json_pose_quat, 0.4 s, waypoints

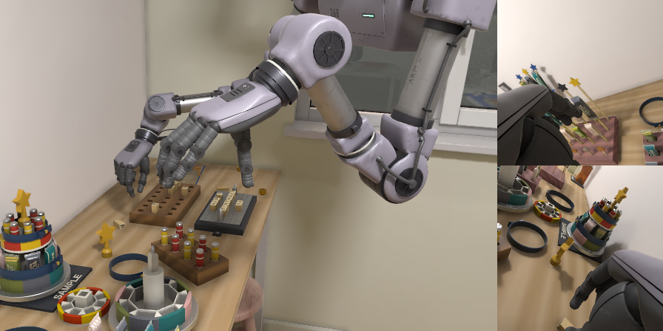R 456 -405 109, 2 4 -100, 79 61 5, 10, tips 15 29 124, 22 64 126, 5 43 74, -11 40 66, -27 38 59. L 439 260 394, 17 0 -99, -99 0 -17, 96, tips 15 12 123, 26 -105 124, 5 -106 125, -16 -106 122, -40 -102 103. Base. Camera 603 833 620, -34 -88 -33, -94 35 5
{"right": {"position": [0.456, -0.405, 0.109], "rotation": [0.001, 0.440, 0.897, 0.025], "gripper": 0.010, "thumb": [0.015, 0.029, 0.124], "index": [0.022, 0.064, 0.126], "middle": [0.005, 0.043, 0.074], "ring": [-0.011, 0.040, 0.066], "little": [-0.027, 0.038, 0.059]}, "left": {"position": [0.439, 0.260, 0.394], "rotation": [0.061, -0.705, 0.704, -0.060], "gripper": 0.096, "thumb": [0.015, 0.012, 0.123], "index": [0.026, -0.105, 0.124], "middle": [0.005, -0.106, 0.125], "ring": [-0.016, -0.106, 0.122], "little": [-0.040, -0.102, 0.103]}, "base": [0.000, 0.000, 0.000]}

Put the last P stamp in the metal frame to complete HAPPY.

{"right": {"position": [0.498, -0.404, 0.063], "rotation": [0.011, 0.649, 0.760, 0.021], "index": [0.022, 0.063, 0.126], "ring": [-0.012, 0.040, 0.066]}, "left": {"rotation": [0.060, -0.705, 0.704, -0.060]}}
